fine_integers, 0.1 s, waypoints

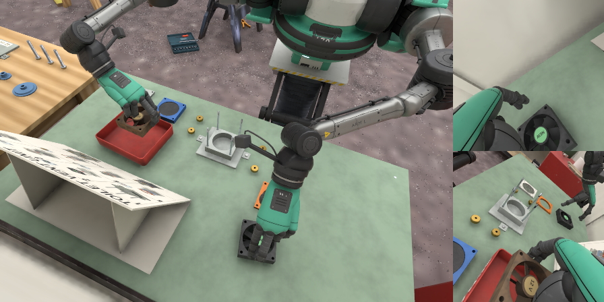R 474 -432 920, 1 1 -100, 15 99 1, 79, tips 15 1 125, 24 95 126, 7 95 125, -10 43 56, -22 42 51. L 666 -36 893, 0 -1 -100, -100 -2 0, 96, tips 16 12 123, 24 -106 124, 6 -106 125, -10 -40 66, -21 -39 59. Camera 878 -85 1421, -59 -13 -80, -30 95 7
47396,-43184,91993,2390,31264,132,7878,1496,100,12496,2379,9477,12579,670,9479,12521,-998,4333,5565,-2170,4163,5121,66593,-3581,89260,22425,-21918,141,9600,1558,1183,12314,2384,-10598,12422,636,-10596,12533,-977,-4010,6592,-2146,-3868,5941

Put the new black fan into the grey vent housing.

48006,-45587,90799,2456,31248,-16,6418,1603,1980,12556,2334,8519,12673,559,8585,12546,-1011,4364,5536,-2087,4035,5256,67893,-3850,89325,23480,-20903,158,9600,1550,1165,12325,2388,-10444,12467,633,-10615,12530,-982,-4006,6583,-2105,-3915,5914
